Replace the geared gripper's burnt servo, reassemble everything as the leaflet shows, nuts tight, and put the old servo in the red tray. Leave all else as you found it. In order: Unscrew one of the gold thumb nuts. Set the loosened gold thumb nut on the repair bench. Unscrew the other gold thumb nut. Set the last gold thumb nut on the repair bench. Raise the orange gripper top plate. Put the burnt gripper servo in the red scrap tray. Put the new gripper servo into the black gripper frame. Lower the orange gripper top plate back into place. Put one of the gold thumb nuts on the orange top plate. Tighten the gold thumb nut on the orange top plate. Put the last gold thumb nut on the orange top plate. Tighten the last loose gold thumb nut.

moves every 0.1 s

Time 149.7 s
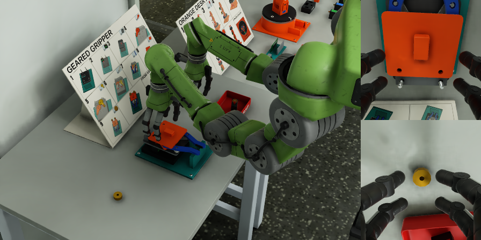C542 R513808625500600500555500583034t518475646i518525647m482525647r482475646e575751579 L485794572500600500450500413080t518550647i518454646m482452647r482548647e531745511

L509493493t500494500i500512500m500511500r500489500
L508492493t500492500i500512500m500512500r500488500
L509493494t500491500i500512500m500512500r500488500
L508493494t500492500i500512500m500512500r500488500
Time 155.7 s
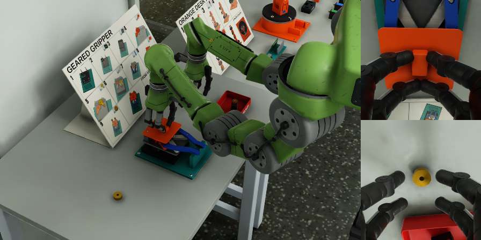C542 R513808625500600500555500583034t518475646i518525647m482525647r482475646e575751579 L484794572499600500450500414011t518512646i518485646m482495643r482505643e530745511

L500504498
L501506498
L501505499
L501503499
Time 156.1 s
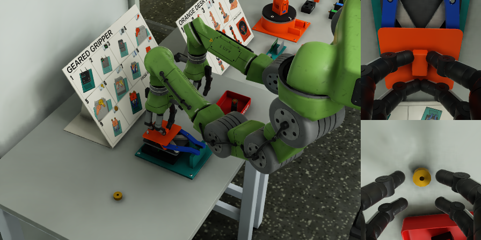C542 R513808625500600500555500583034t518475646i518525647m482525647r482475646e575751579 L484797572499600500450500414011t518512646i518485646m482495643r482505643e531746511

hold
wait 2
Lt500489495i500517493m500511494r500489494
Lt500501500i500501500m500501500r500499500
Li500499500m500499500r500501500
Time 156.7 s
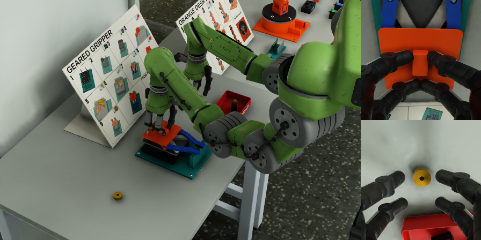C542 R513808625500600500555500583034t518475646i518525647m482525647r482475646e575751579 L484797572499600500450500414014t518514646i518484646m482494643r482506643e531746511

Lt500501500i500498500m500499500r500501500
Lt500501500i500498500m500498500r500502500
Lt500502500i500498500m500498500r500502500
Lt500505500i500495500m500491501r500508501
Li500496500m500490502r500509502
Li500498500m500490502r500509502
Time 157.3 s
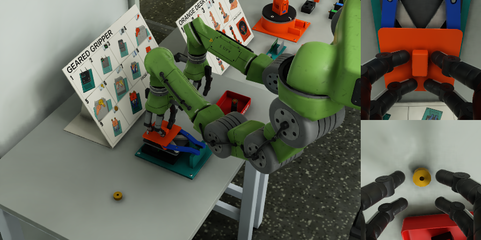C542 R513808625500600500555500583034t518475646i518525647m482525647r482475646e575751579 L484797572499600500450500414024t518519646i518479646m482487644r482513644e531746511

Li500501500m500494502r500506502
Lm500496501r500504501
Lm500498501r500503501
hold
hold
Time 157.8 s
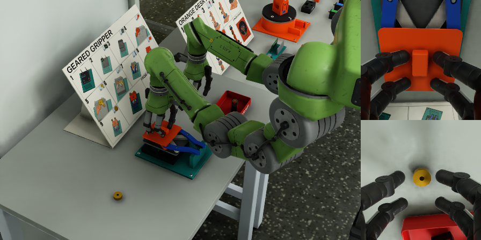C542 R513808625500600500555500583034t518475646i518525647m482525647r482475646e575751579 L484797572499600500450500414024t518520646i518480646m482480646r482520646e531746511

R505493496 L500493499
R509487495 L499486497500498500500t500504500i500496500m500496500r500504500
R508490496 L494480488501489500500t500505500i500495500m500495500r500505500
R505496497 L488480476501479500500
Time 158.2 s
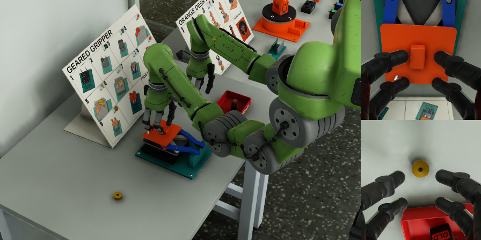C542 R515804624500600500555500583034t518475646i518525647m482525647r482475646e577751578 L483792571499600501456500410029t518523646i518477646m482478646r482523646e530745510

L481488465500468500500
R500502498t500503500i500497500m500497500r500502500 L477496458500460499500
R500519499t500505500i500494500m500495500r500505500 L475501455500458499500
R500533499 L474501455500457499500
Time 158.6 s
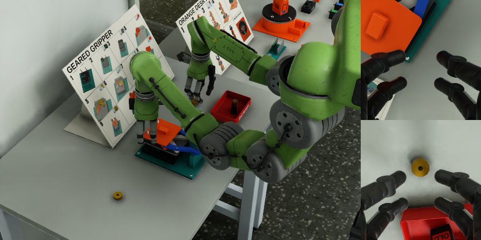C542 R515808624500600500555500583029t518477646i518523647m482523647r482477646e577752578 L474789554499600501509501400034t518525646i518475646m482475647r482525646e528748501

R501526499t500505500i500494500m500495500r500505500 L475501455500457500500
Rt500504500m500495500r500505500 L476501456500457500500
Rt500510496i500484494m500485495r500515495 L476502456500457500500
Rt500524488i500465481m500467482r500533482 L476505457500459500500
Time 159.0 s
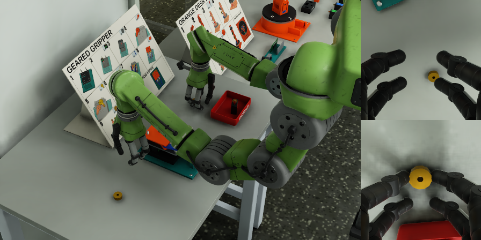C542 R515815624500600500555500583021t518482647i518518647m482516646r482484646e577754578 L463790535498600501568502427034t518525646i518475646m482475647r482525646e524752493

Rt500533481i500454468m500458471r500542471 L479516462500470499500
Rt500528485i500460475m500474483r500526483 L483528470499484499500
Rt500526487i500462478m500477487r500522487 L488537478499493499500
Rt500524489i500464481m500480489r500520489 L492537484
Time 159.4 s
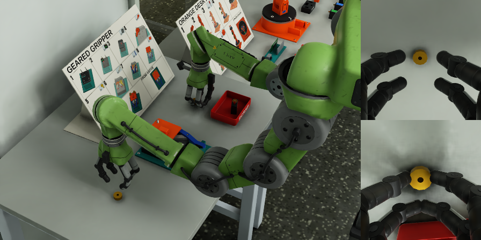C542 R515815624500600500555500583017t518483645i518517646m482505641r482495641e577754578 L455801521501600500587500451034t518525646i518475646m482475647r482525646e522755487

Rt500523489i500466482m500481490r500519490 L496524491
Rt500522490i500468483m500483491r500517491 L500507497
Rt500520491i500469485m500484492r500516492
Rt500519492i500471486m500486493r500514493
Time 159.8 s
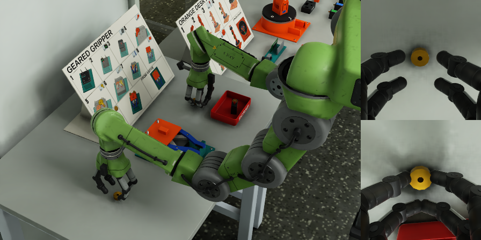C542 R515815624500600500555500583018t518483645i518517646m482505642r482495641e577754578 L454807519500600500587500451034t518525646i518475646m482475647r482525646e522757486

Rt500518493i500473487m500487494r500513494 L501500500
Rt500517493i500474488m500489494r500511494
R499492498t500516494i500476490m500490496r500510496
R498479495t500514495i500478491m500492497r500507497
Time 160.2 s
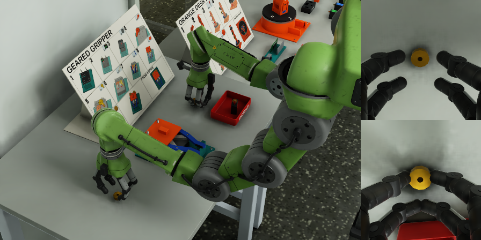C542 R515813624500600500555500583018t518483646i518517646m482506642r482495642e577754578 L454808519500600500587500451034t518525646i518475646m482475647r482525646e522757486

R492470486t500513495i500480492m500494497r500506497e494495497
R483468472t500512496i500482493m500496498r500504498e490495493
R476469463t500510497i500486495m500499500r500501500
R474470460t500509497i500487496m500501500r500499500
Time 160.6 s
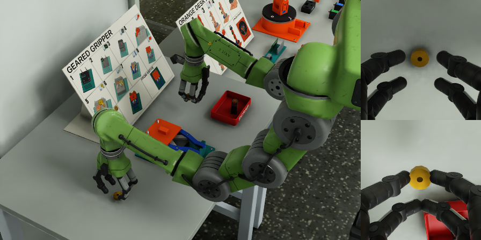C542 R509801614500600500555500583019t518482647i518517646m482506643r482494642e574751574 L454807519500600500587500451034t518525646i518475646m482475647r482525646e522757486

R474472460t500508497i500489496m500502500
R473473460t500506498i500491497m500503501r500497501
R473478459t500505498i500493498m500504502r500496502
R472487457t500506498i500491497m500502501r500498501
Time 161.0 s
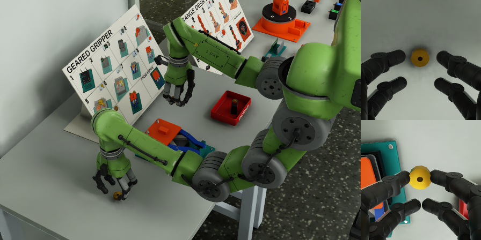C542 R497790596500600500555500583020t518482647i518517647m482509644r482491643e567746569 L454808519500600500587500451034t518525646i518475646m482475647r482525646e522757486

R471495455t500508498i500489497m500499500r500501500
R471498454t500508497i500489496m500498499
R471500455
R470500455t500506498i500491497m500501500r500499500
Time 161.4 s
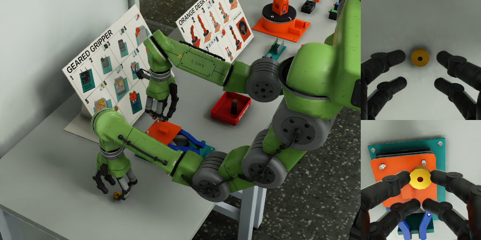C542 R484789576501600500555499583020t518482647i518517647m482509644r482492644e558743562 L454808519500600500587500451034t518525646i518475646m482475647r482525646e523757486

R477501465t500505498i500493497m500503501r500497501
R491505483t500504498m500504501r500496501
R500508497i500493498
R502507502t500507497i500489496m500498499r500502499
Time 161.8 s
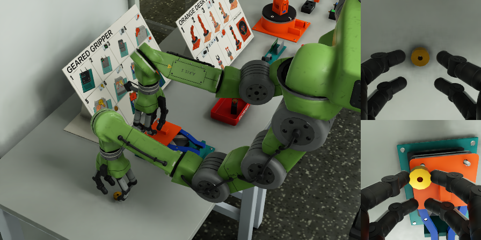C542 R478791567501600500555499583020t518481646i518518646m482512644r482488644e553742558 L453808519500600500587500451034t518525646i518475646m482475647r482525646e523757486

R502505502t500512496i500483494m500491496r500509496
Rt500518493i500474489m500482492r500518492
R501500500500500501500t500521491i500471486m500481490r500519490
Rt500519492i500473487m500486493r500514493
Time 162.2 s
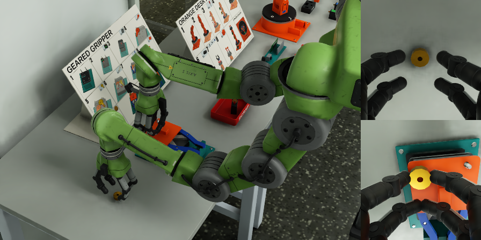C542 R478793567500600500555500583018t518483646i518517646m482506642r482495642e554742559 L454808519500600500587500451034t518525646i518475646m482475647r482525646e523757486

Rt500516494i500477490m500491496r500509496
Rt500513495i500480492m500494498r500506498
Rt500511496i500483494m500497499r500503499
R503499501t500510497i500486495m500499500r500501500
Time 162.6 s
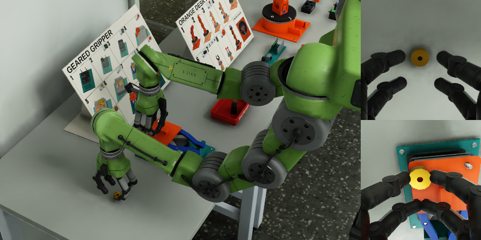C542 R478793567500600500555500583019t518482646i518517647m482506642r482494643e554743559 L454808519500600500587500451034t518525646i518475646m482475647r482525646e523757486

Rt500508497i500488496m500501500r500499500
R502499501t500507498i500490497m500503501r500497501
Rt500506499i500492498m500504502r500496502
Rt500505499i500493498m500504502r500495502
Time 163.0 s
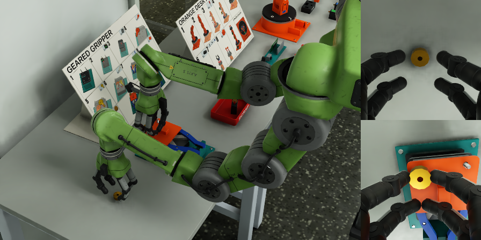C542 R478793567500600500555500583020t518482647i518517647m482509643r482491644e554743559 L454808519500600500587500451034t518525646i518475646m482475647r482525646e523757486

Ri500494498m500504502
R501500500t500504498i500494498m500504501r500496501
R501502501i500495499
R501503501t500503499i500496499m500503501r500497501
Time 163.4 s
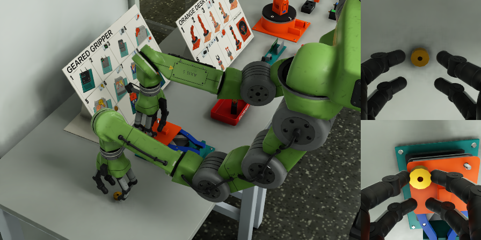C542 R478793567500600500555500583020t518482647i518518647m482513645r482487645e554743559 L454808519500600500587500451034t518525646i518475646m482475647r482525646e523757486

R501503500i500495498m500501500r500499500
R502503500t500507498i500489497m500496499r500504499
R502503500i500489496m500494498r500505498
Rt500508497
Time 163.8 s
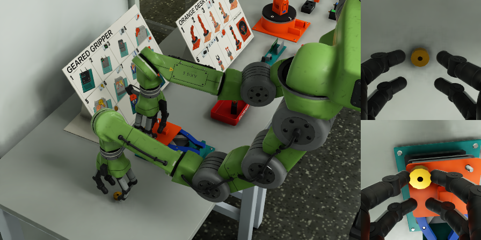C542 R478795567500600500555500583020t518482647i518517647m482511645r482489645e554743559 L454808519500600500587500451034t518525646i518475646m482475647r482525646e523757486

Rt500506498i500491497m500499500r500501500
Rt500505498i500493498m500502501r500498501
Ri500494498m500504501r500497501
Rt500504498i500495498m500504501r500496501
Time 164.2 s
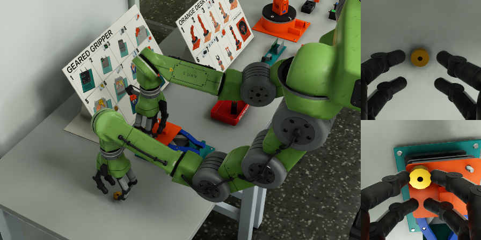C542 R478795567500600500555500583020t518482647i518518647m482511645r482489645e554744559 L454808519500600500587500451034t518525646i518475646m482475647r482525646e523757486

R501501500t500504499i499496499m500504501
R501503500500504500500i499494498m500501500r500499500
R499502498500523500500t500507498i499489497m500496499r500505499
R496500496500544500500t500511496i499484494m500491496r500509496
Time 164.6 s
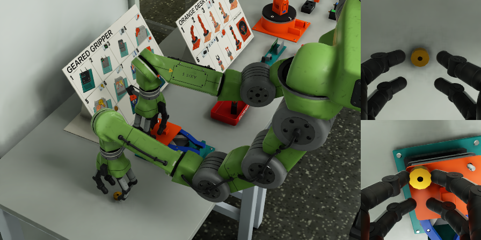C542 R477796567500600500567500574020t518482647i518518647m482513645r482487645e554744559 L454808519500600500587500451034t518525646i518475646m482475647r482525646e523757486

R495500496500554500500t500510496i499486495m500492497r500508497
R494499497500556500500t500508497i499489496m500497499r500502499
R493499499500556500500t500506498i499491497m500503502r500497502
R493499500500556500500t501505498i499493498m500505502r500495502
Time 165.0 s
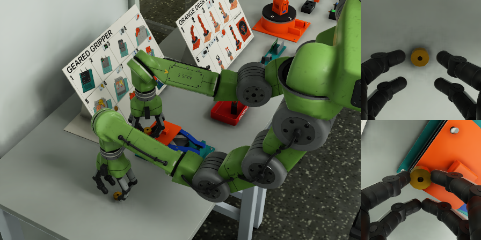C542 R474796566500600500600500502020t518482647i518518647m482508643r482492643e551743558 L454808519500600500587500451034t518525646i518475646m482475647r482525646e523757486

R494499502500556500500t501504499i499494498m500505502r500495502
R494499504500556500500i499494498m500504501r500496501
R495500506500556500500t500504499i499494498
R496499507501556500500t500505499i499492498m500500499r500500501
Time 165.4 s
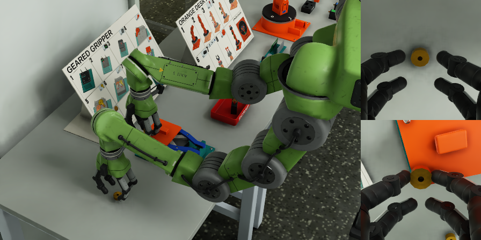C542 R471796567500600499568499427020t519482647i518518647m482513645r482487645e547741559 L454808519500600500587500451034t518525646i518475646m482475647r482525646e523757486

R498499508501556500500i499492498m500499500r500501500
R499499508500556501500t500506498i499490497m500498499r500503499
R501499508500556501500t500505498i499491497m500499500r500501499
R503500509500556500500t500504498i499493498m500501500r500499500
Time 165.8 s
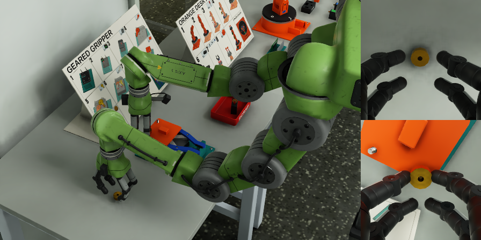C542 R470796570500600500490500400020t518482647i518518647m482512644r482489645e546741561 L454808519500600500587500451034t518525646i518475646m482475647r482525646e523757486

R504499508500556500500t500503499i499494498m500502501
R506499507500556500500m500503501r500497501
R507500506500556500500t500506498i499491497m500499500r500501500
R508499505500556500500t500507498i499489497m500496499r500503499
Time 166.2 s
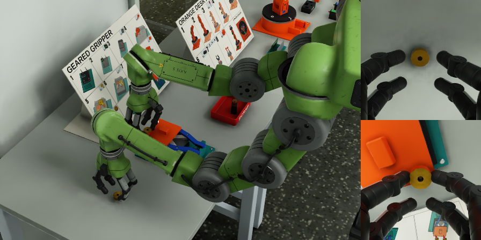C542 R471796573500600500419500441020t518482647i518518647m482513645r482487645e548742562 L454808519500600500587500451034t518525646i518475646m482475647r482525646e523757486

R509499504500556500500r500504499
R509500502500552500500t500506498i500492498m500498499
R507500501500533500500t500502499i500497499m500501500r500499500
R504499501500512500500t500499500i500501500m500504501r500497501
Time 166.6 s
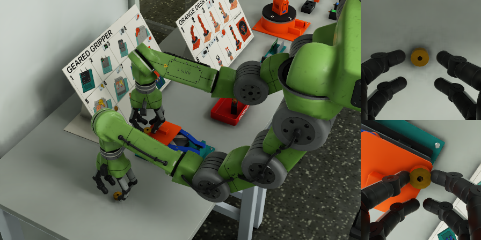C542 R474796574500600500400500507020t518482647i518518647m482510644r482490644e550745562 L454807519500600500587500451034t518525646i518475646m482475647r482525646e523757486

Ri500502500m500504501r500495501
Rt500498500i500502500m500505501
Rt500497499i500502499m500504500r500496500
Rt500495499i500505499m500507500r500493500
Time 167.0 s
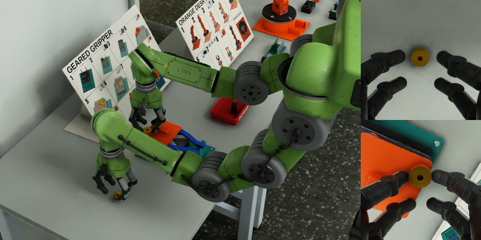C542 R474796575500600500400500508025t518479647i518520647m482515645r482486645e550745562 L454808519500600500587500451034t518525646i518475646m482475647r482525646e523757486

Rt500497500i500504500m500507501r500492501
Ri500503500m500506501
Rm500504501r500496501
R501499499500496500500r500498501
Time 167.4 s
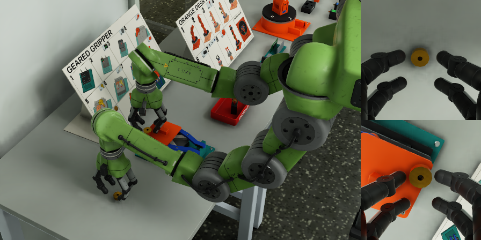C542 R474796575500600500400500508032t518476647i518524647m482522646r482478646e550745562 L454808519500600500587500451034t518525646i518475646m482475647r482525646e523757486

R501496495500476500500m500502501
R501492492500453500500
R501491490500443500500r500499500
R500491490500441500500t500503500i500497500m500497500r500503500
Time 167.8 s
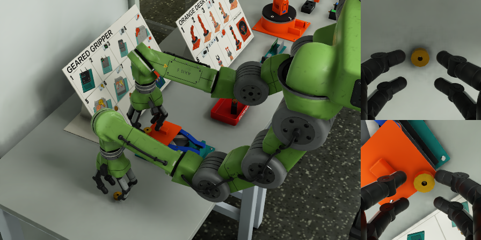C542 R474794572500600500412500452031t518477647i518524647m482523647r482477647e550744561 L454808519500600500587500451034t518525646i518475646m482475647r482525646e523757486

R501495494500441500500t500505500i500495500m500494500r500505500
R502499498500440500500t500505500i500495500
R501500500500441500500t500505500i500495500m500495500r500505500
R501500501500441500500t500505500i500495500m500495500r500505500
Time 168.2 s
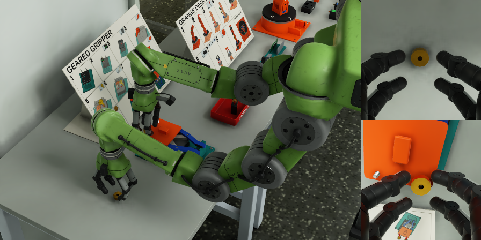C542 R474793570500600500482500402021t518482647i518519647m482518647r482482647e550743560 L454808519500600500587500451034t518525646i518475646m482475647r482525646e523757486

R502500500500441500500t500505499i500493498m500493498r500507498
R502500500500440500500t500517493i500475489m500475489r500525489
R501500500500440500500t500504499i500494498m500494498r500506498
R502501500500441500500t500497501i500503502m500504502r500496502
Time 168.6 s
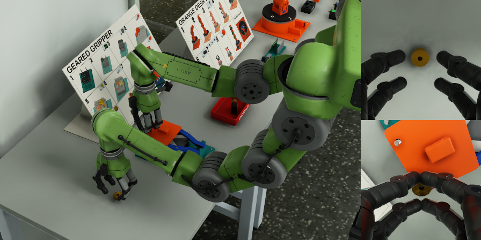C542 R474794570500600500566500425000t518493644i518505642m482506643r482494643e550742560 L454808519500600500587500451034t518525646i518475646m482475647r482525646e523757486

R502500500500441500500e500499501
R501500500500441500500i500506503 Le498497501
R501500500499441500500m500503501e500497501
R502500500499441500500
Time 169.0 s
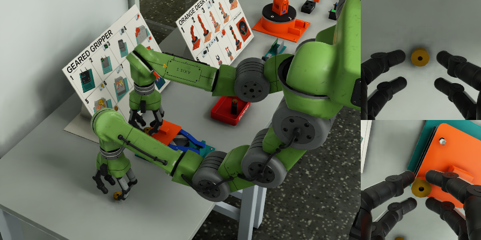C542 R474794570500600500600500503011t518486646i518513647m482513646r482487646e550741560 L453807519500600500587500451034t518525646i518475646m482475647r482525646e523757486

R502501500500441500500
R501500500500440501500
R502500500500440501500
R502500500500441500500
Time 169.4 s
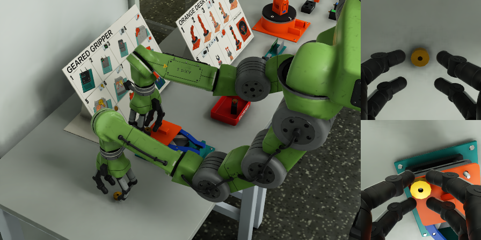C542 R474795570500600500560500580012t518486646i518513647m482514647r482486646e551740560 L454808519500600500587500451034t518525646i518475646m482475647r482525646e523757486

R502500500500441500500
R501500500500445500500
R501502500500466500500
R502503500t500502500i500497500m500497500r500502500
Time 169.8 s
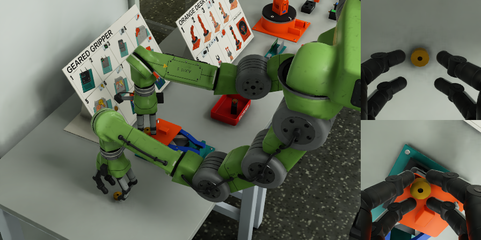C542 R474795570500600501491499600012t518486646i518513647m482514647r482486646e551738560 L454808519500600500587500451034t518525646i518475646m482475647r482525646e523757486

R502502500500498500500t500504500i500495500m500495500r500504500
Ri500495500r500505500
Rt500504500i500494500m500495500r500505500
Rt500504500i500494500m500495500r500505500
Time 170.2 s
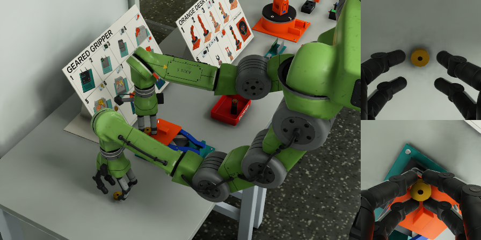C542 R474796570500600501489499599003t518490646i518509647m482509647r482491647e551738560 L454808519500600500587500451034t518525646i518475646m482475647r482525646e523757486

Rt500504501m500495500r500505500
Rt500504501
Rt500507497i500488494m500489495r500511495
Rt500522486i500467477m500468478r500532479
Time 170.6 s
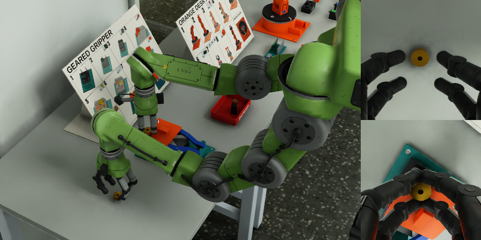C542 R474796570500600501489499599000t519493647i518505647m482506647r482494647e551738560 L454808519500600500587500451034t518525646i518475646m482475647r482525646e523757486

Rt500534473i500452456m500453457r500546458
Rt500538468i500450449m500449449r500549450
R501498500500504501500t500537470i500451451m500450451r500549452
R502498500500524501500r500548453
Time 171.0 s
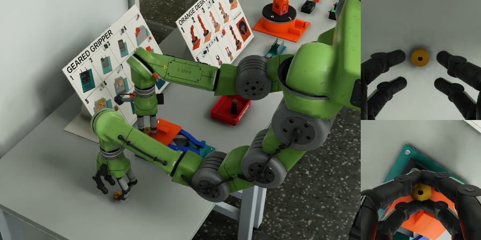C542 R474796570500600501496499600000t519496645i518504646m482505646r482496645e551738560 L454808519500600500587500451034t518525646i518475646m482475647r482525646e523757486

R502498500500545500500t499534473i500452454m500452455r500546457
R501499500500555500500t499530479i500457464m500456464r500541466
R501499500500557500500t499532477i500455460m500454461r500543463
R501498500500557500500t500535473i500452454m500451454r500546456
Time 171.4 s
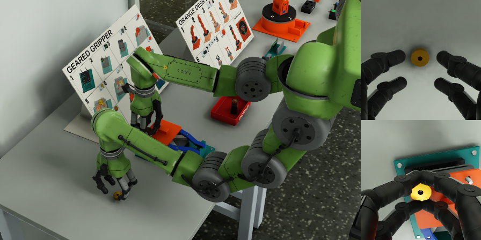C542 R474796570501600500570500571000t519495645i518504646m482505646r482496645e551740560 L454807519500600500587500451034t518525646i518475646m482475647r482525646e523757486

R501499500500557500500t500536471i500450451m500450451r500548453
R501499500500557501500
R501499501501557501500
R501499501500558500500
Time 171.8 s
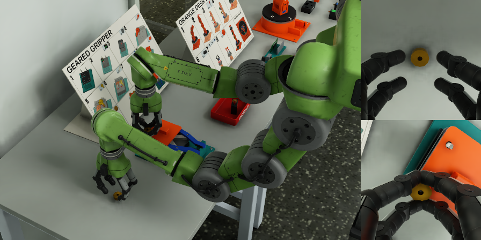C542 R474796570500600500600500494000t519496645i518504646m482505646r482497645e551742560 L454807519500600500587500451034t518525646i518475646m482475647r482525646e523757486

R501499501500557500500
R501499501500557500500
R501499501500557500500
R502499501500557500500
